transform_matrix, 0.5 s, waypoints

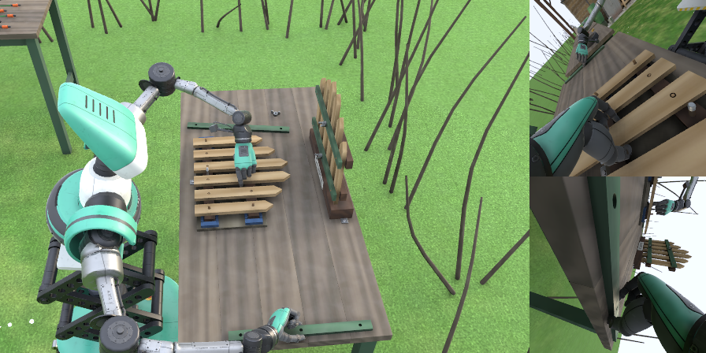R 611 -411 11, 81 1 -59, -1 100 0, 15, tips 14 25 125, 14 67 127, 6 43 74, -10 40 66, -22 39 60. L 485 187 47, 1 0 -100, 1 100 0, 31, tips 16 -13 124, 15 -75 125, 7 -45 64, -10 -43 56, -22 -41 54. Base. Camera 400 -1171 1405, 9 70 -70, 99 -10 2
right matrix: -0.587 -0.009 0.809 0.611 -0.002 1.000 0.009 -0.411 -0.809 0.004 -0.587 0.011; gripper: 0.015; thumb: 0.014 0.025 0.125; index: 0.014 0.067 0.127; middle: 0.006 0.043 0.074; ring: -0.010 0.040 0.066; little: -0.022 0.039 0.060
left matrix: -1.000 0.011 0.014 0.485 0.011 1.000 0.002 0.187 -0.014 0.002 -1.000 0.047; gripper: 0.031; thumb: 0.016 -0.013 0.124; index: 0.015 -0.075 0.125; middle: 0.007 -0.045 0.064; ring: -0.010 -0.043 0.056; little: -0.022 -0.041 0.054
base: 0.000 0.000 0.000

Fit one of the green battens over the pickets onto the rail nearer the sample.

right matrix: -0.591 -0.008 0.807 0.611 -0.003 1.000 0.007 -0.412 -0.807 0.002 -0.591 0.021; gripper: 0.000; thumb: 0.016 0.042 0.120; index: 0.018 0.049 0.121; middle: 0.006 0.044 0.069; ring: -0.010 0.040 0.061; little: -0.020 0.039 0.054
left matrix: -1.000 0.010 0.013 0.486 0.010 1.000 0.002 0.187 -0.013 0.002 -1.000 0.064; gripper: 0.033; thumb: 0.015 -0.013 0.124; index: 0.015 -0.079 0.125; middle: 0.007 -0.043 0.073; ring: -0.010 -0.042 0.064; little: -0.022 -0.041 0.058
